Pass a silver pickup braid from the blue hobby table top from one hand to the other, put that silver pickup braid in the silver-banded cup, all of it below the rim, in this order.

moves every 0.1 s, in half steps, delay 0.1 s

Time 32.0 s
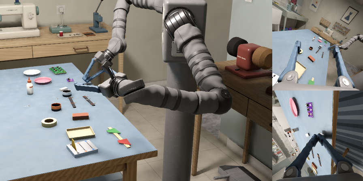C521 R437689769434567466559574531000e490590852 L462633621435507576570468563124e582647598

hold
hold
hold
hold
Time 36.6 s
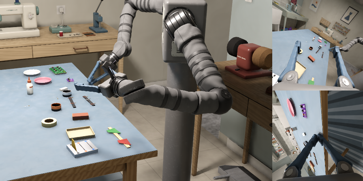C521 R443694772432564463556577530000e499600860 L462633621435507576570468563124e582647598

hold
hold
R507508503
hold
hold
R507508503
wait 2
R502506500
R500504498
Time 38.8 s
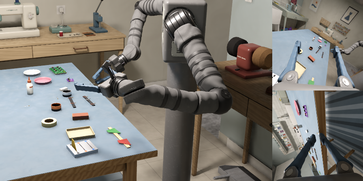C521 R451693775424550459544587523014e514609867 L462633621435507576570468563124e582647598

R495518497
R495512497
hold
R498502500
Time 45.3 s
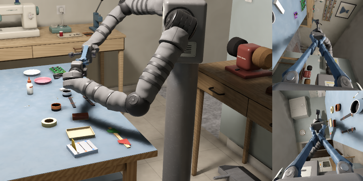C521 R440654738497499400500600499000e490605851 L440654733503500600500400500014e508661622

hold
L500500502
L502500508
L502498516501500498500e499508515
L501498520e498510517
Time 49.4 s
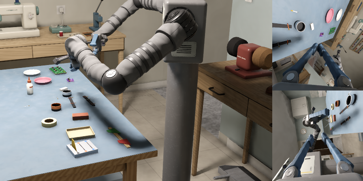C521 R450644763496500400500600500030e509596866 L428663734481569570465429561000e486637618

L461526483431468479500
L465528484436470480500
L472536484444474482500
L479546489458480487500
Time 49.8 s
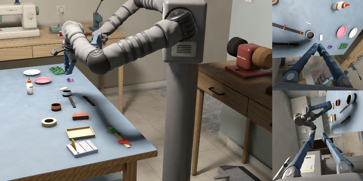C521 R451644764497499400500600499030e510596867 L421668731482592535446461574000e470622631

L488556493473488492500
L495562495485494495500
L500556498
L500542500
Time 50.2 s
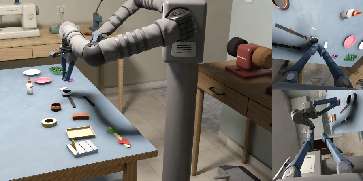C521 R451644764497499400500600499030e510596867 L419677730485597519439476575000e465617642

L500526500
L500510500
hold
L500500500
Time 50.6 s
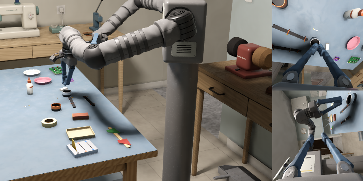C521 R451644764497499400500600499030e510596867 L419681730485597518439476575000e466620643

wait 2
L500508500
L500516502
L502528501502500501500
L502532501
L502532500
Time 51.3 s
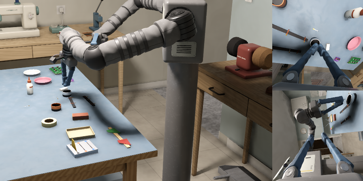C521 R451644764497499400500600499030e510596867 L419683730485597519439476575000e466621643

L500528500
L500524500
L500518500500500500510
L498510500500500500503
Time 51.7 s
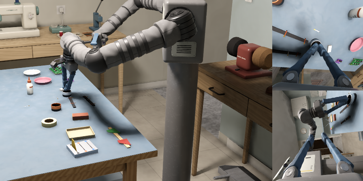C521 R451644764497499400500600499030e510596867 L420688730485597519439475575000e467624643

hold
hold
hold
hold
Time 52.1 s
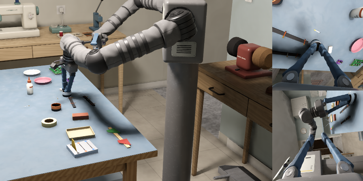C521 R451644764497499400500600499030e510596867 L419690730485597519439475575008e468625643

hold
L502494500
L502488500
L501476498500500502500
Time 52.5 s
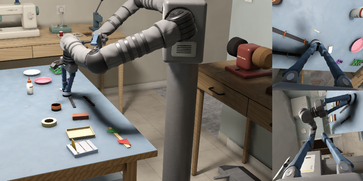C521 R451644764497499400500600499030e510596867 L419689730485597519439475575008e468624643

L503464495503500503532
L511448485511500510500
L522434472521500518500
L536422454533500527500
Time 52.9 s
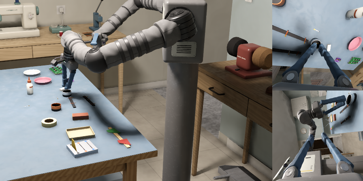C521 R451644764497499400500600499030e510596867 L420683729481596522440471574026e469623636

L546412442543500533500
L551408439548500536500
L550412441545500535500
L540428453537500528500
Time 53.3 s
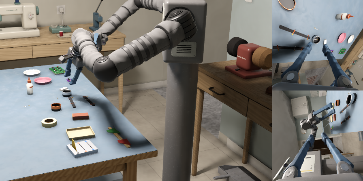C521 R451644764497499400500600499030e510596867 L427670721466585540446447566040e480626618

L529448464527500520500
L516472480
L506488492
hold
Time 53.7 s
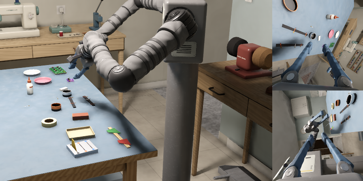C521 R451644764497499400500600499030e510596867 L432660714455571554455430555040e494629603

hold
L500500500
hold
hold
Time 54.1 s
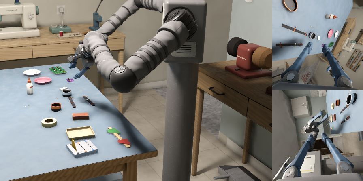C521 R451644764497499400500600499030e510596867 L433660714455571555455429554040e494629603

hold
hold
hold
hold
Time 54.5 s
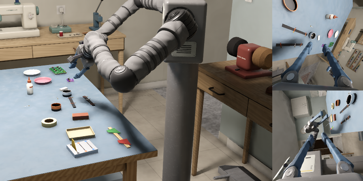C521 R451644764497499400500600499030e510596867 L433660714455571555455429554040e494629603

done
